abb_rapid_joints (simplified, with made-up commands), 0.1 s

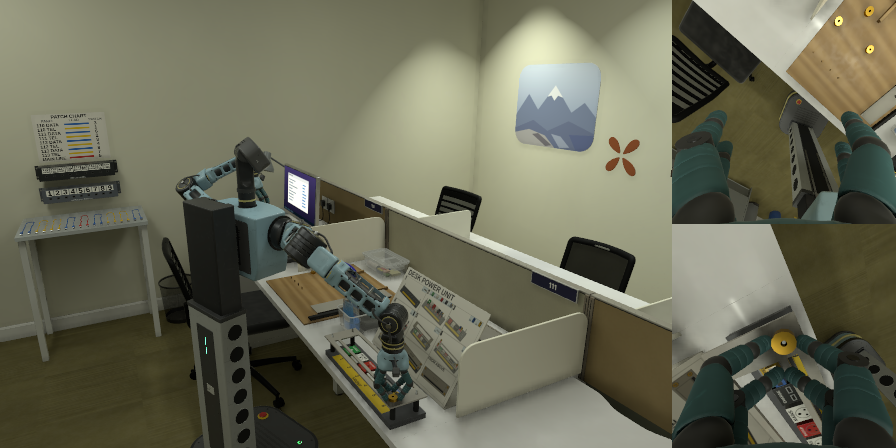R joints 66 132 -113 77 120 -56 157, -10 -706 839, 0 0 -100, -71 71 0, 22, tips 18 -19 131, 19 19 131, -19 8 127, -19 -7 128. L joints 151 83 -114 126 -62 115 -22, 308 321 1127, 0 1 -100, 34 -94 -1, 112, tips 19 66 131, 19 -66 131, -19 -66 131, -19 66 131. Torso joints 673. Base. Camera -949 -1442 1672, 68 68 -28, 70 -71 -2
T_ROB_R: MoveAbsJ [65.8,132.3,-113.1,77.1,120.0,-56.1,157.0], v10, fine, tool0;
T_ROB_R: g_MoveTo 22.1;
T_ROB_R: Set_thumb [18.4,-19.1,131.0];
T_ROB_R: Set_index [18.6,19.2,131.2];
T_ROB_R: Set_middle [-18.6,8.3,127.3];
T_ROB_R: Set_ring [-18.6,-6.9,127.6];
T_ROB_L: MoveAbsJ [151.3,83.0,-114.2,126.1,-61.5,115.0,-22.2], v10, fine, tool0;
T_ROB_L: g_MoveTo 111.7;
T_ROB_L: Set_thumb [18.6,66.1,131.0];
T_ROB_L: Set_index [18.6,-66.1,131.0];
T_ROB_L: Set_middle [-18.6,-66.1,131.0];
T_ROB_L: Set_ring [-18.6,66.1,131.0];
Set_torso [672.8];
Set_base [0.0,0.0,0.0];

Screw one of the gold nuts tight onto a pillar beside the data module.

T_ROB_R: MoveAbsJ [68.1,133.8,-113.1,77.7,117.2,-57.4,140.1], v100, fine, tool0;
T_ROB_R: g_MoveTo 32.5;
T_ROB_R: Set_thumb [18.4,-25.1,131.0];
T_ROB_R: Set_index [18.6,25.2,131.2];
T_ROB_R: Set_middle [-18.6,18.3,129.3];
T_ROB_R: Set_ring [-18.6,-19.0,129.6];
Set_base [0.0,0.2,0.0];
